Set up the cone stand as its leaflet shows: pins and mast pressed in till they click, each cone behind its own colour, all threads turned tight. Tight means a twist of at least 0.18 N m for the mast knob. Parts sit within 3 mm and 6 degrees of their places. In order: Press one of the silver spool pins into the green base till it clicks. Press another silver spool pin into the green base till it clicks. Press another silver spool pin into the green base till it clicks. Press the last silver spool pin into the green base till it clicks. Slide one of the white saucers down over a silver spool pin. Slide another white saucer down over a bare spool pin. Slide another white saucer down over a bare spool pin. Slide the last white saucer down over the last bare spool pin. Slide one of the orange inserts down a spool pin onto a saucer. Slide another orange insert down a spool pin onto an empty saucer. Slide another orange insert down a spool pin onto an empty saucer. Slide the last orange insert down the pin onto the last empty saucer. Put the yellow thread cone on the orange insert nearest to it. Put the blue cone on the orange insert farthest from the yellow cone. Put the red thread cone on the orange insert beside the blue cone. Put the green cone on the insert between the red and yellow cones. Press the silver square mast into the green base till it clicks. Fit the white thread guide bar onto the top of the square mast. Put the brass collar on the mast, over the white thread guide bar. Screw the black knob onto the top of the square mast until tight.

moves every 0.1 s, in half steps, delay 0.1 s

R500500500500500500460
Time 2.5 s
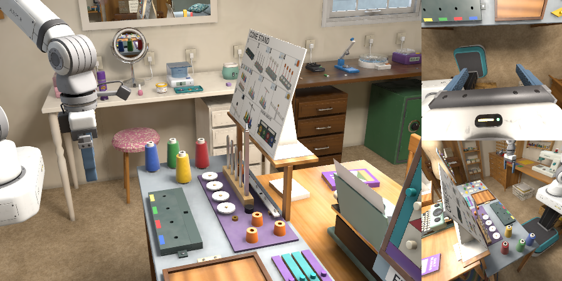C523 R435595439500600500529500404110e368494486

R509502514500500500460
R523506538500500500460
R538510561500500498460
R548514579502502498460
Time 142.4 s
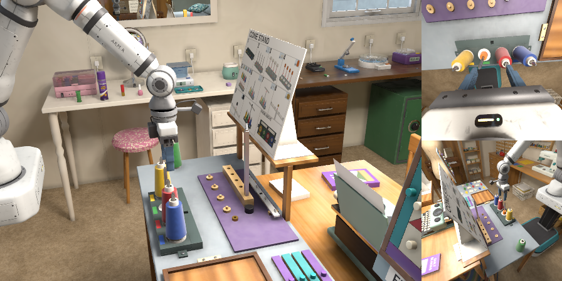C523 R469623501500600500525500403066e399505502

R494512610
R492512610
R492512612
R494512612
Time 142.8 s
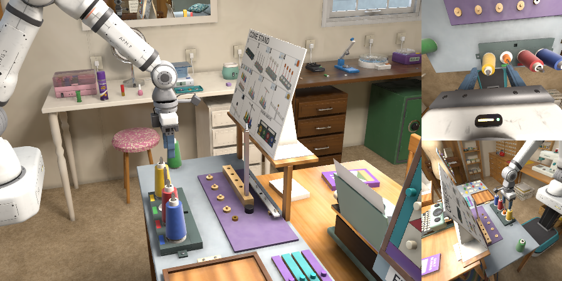C523 R468625525500600499525499403066e400506512

R494512610
R494512610
R494512610
R494514612
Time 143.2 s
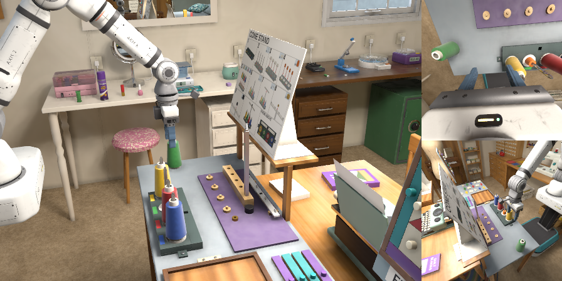C523 R467628549500600499525499403066e401510524

R492516610
R491518608
R493524598
R494530583
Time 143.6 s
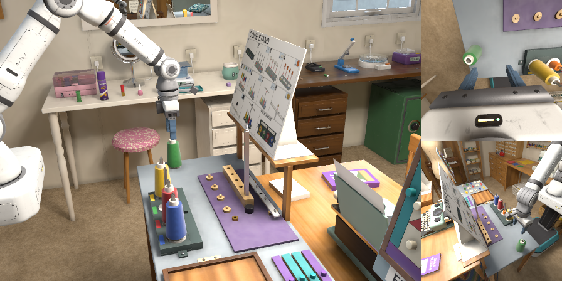C523 R466631573500600499525500403066e403516536

R498532556
R498530529
R500520510
R500506502
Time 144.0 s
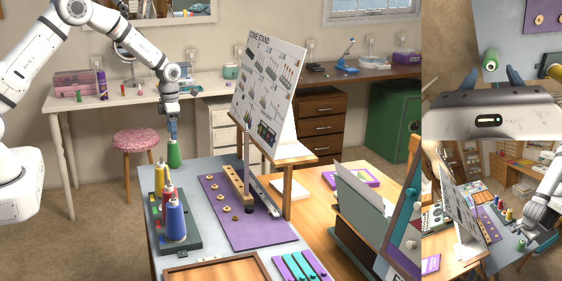C523 R465638586500600500525500403066e406522544

hold
hold
R500520500
R500542500
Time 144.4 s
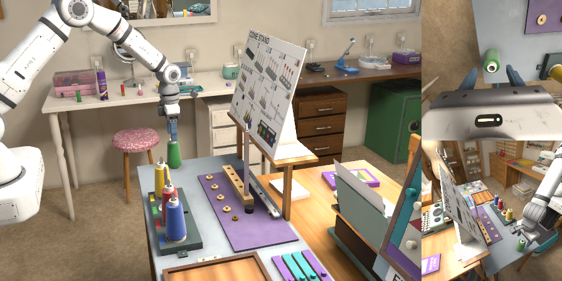C523 R465639586500600500525500403066e406523545

R500556500
R500556500
R498548498
R500534500
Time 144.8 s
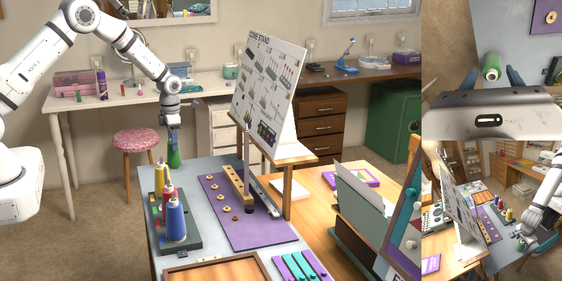C523 R465650586500600500525500403066e410528547

R500516500
hold
hold
R500500500
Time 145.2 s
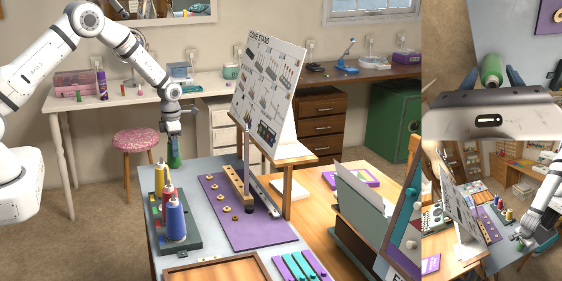C523 R465654586500600500525500403066e412530549

R500500500500500500474
hold
hold
hold
hold
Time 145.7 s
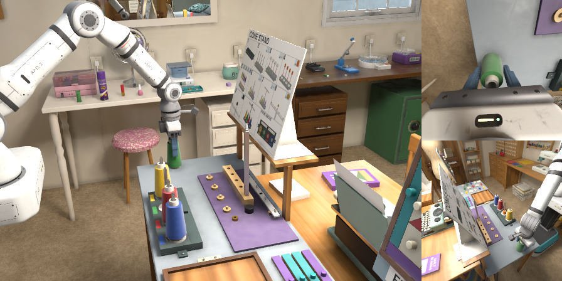C523 R465654586500600500525500403048e412530549

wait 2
R500496500
R500488498500500500504
R503470485
R507452468
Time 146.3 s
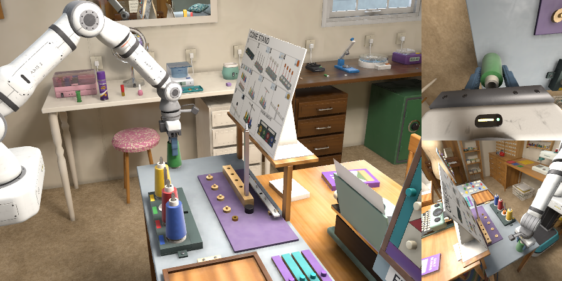C523 R465653586500600500525500403047e411530548

R510442444
R512440424
R515444413
R519448410
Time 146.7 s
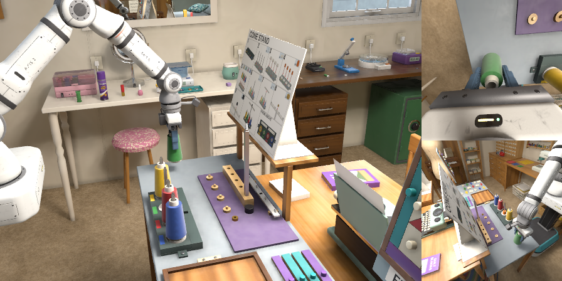C523 R467642575500600500525500403047e408521540

R519452410
R516452408
R516452406
R516454406
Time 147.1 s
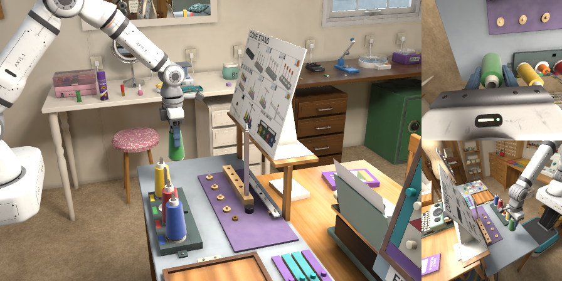C523 R471632555500600501525501403047e405514527

R516454408
R516454408
R513454409
R510452408
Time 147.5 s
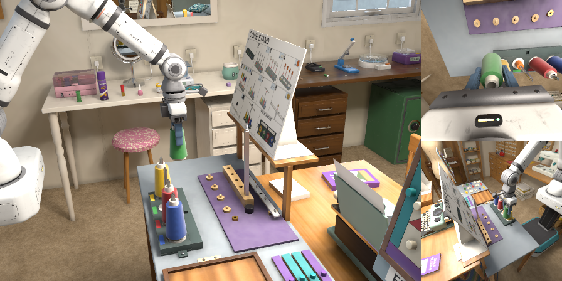C523 R474622535500600500525500403047e402508516

R502452409
R493456413
R480466431
R470476447
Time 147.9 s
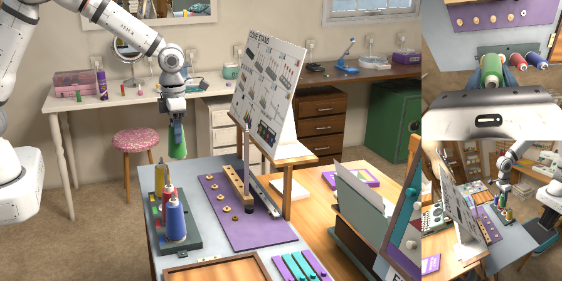C523 R474612515500600500525500403047e397504507

R465490461
R463506471
R474520483
R489528494
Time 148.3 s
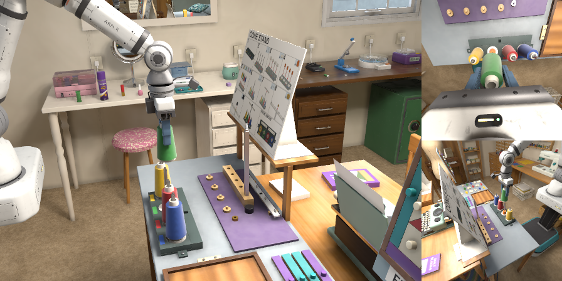C523 R467610506500600500525500403047e390500503

R498520498
hold
hold
hold
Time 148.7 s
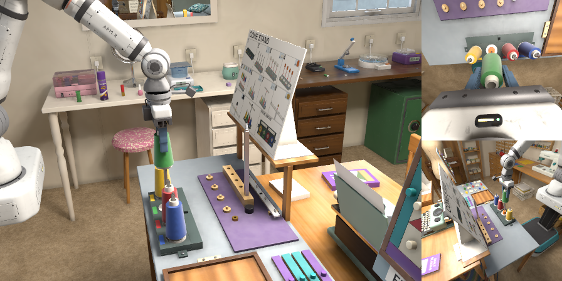C523 R465614505500600500525500403047e391501503

R500528502
R500560502
R502584500
R500592498
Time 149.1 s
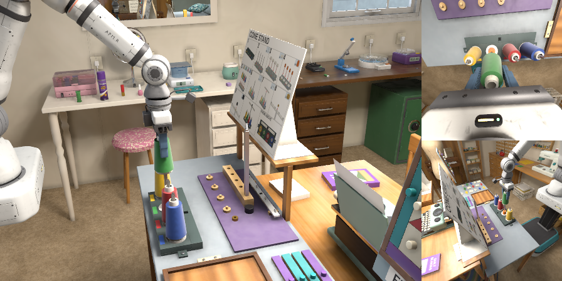C523 R465620505500600500525500403047e395503503

R498584498
R498570500
R498558500
R500548500
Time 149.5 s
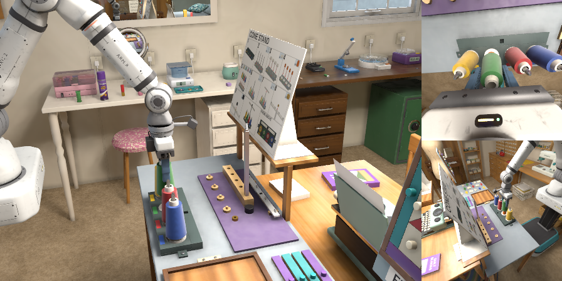C523 R465638505500600500525500403047e405509504

R500538500
R500528500
R498514500
hold
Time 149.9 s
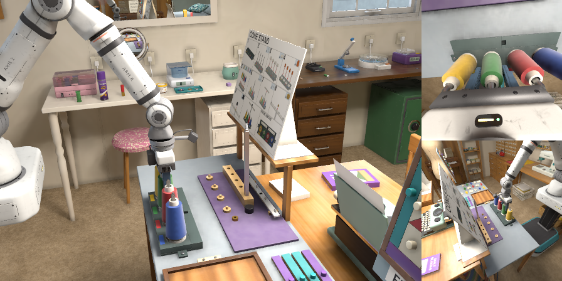C523 R465647505500600500525500403047e411514504

hold
hold
R500500500500500500511
hold
hold
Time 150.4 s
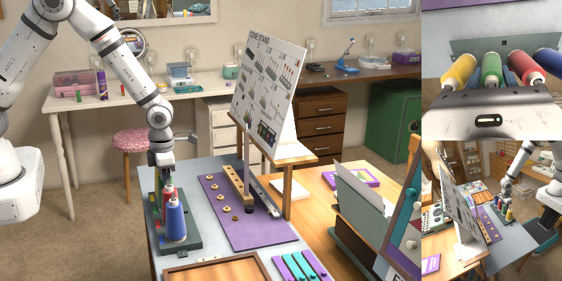C523 R465648505500600500525500403047e411514504

hold
R500494500
R500466500
R500432500
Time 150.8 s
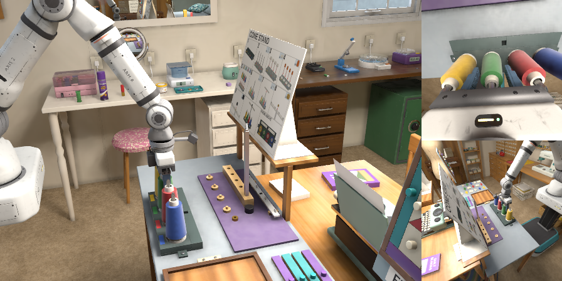C523 R465647505500600500525500403058e411514504

R500406500
R502400500
R515416501
R530438506
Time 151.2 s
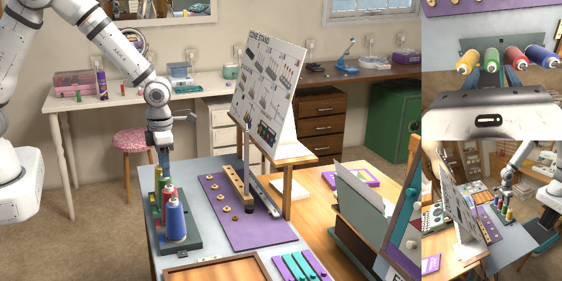C523 R465629505500600500525500403058e400506504

R556446510
R574446512
R583450512
R587454513
